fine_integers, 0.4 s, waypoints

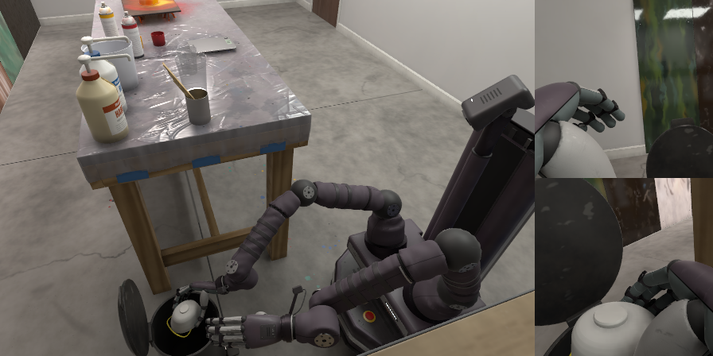R 882 -102 396, 68 39 -62, 58 -80 13, 84, tips 15 -9 140, 21 88 142, 4 92 141, -12 88 136, -27 87 121. L 755 100 655, 56 -56 -61, -80 -15 -59, 114, tips 15 24 137, 21 -109 140, 4 -109 140, -12 -110 136, -28 -111 118. Camera 804 543 1550, -24 -71 -66, -95 32 0
88201,-10210,39635,-25343,-9100,-12860,8444,1531,-945,13998,2085,8845,14160,401,9153,14124,-1222,8822,13601,-2716,8730,12081,75517,9991,65511,-19289,20337,-13761,11420,1504,2449,13736,2077,-10924,14029,405,-10934,14050,-1244,-11002,13593,-2806,-11110,11814

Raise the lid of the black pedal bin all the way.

88206,-10185,39636,-25402,-9045,-12824,11420,1534,-2456,13702,2087,10972,14032,399,10914,14027,-1227,10918,13629,-2719,10733,11986,75480,10084,65498,-19306,20262,-13890,11420,1504,2438,13741,2204,-11038,14038,401,-10930,14050,-1255,-10998,13595,-2806,-11108,11815
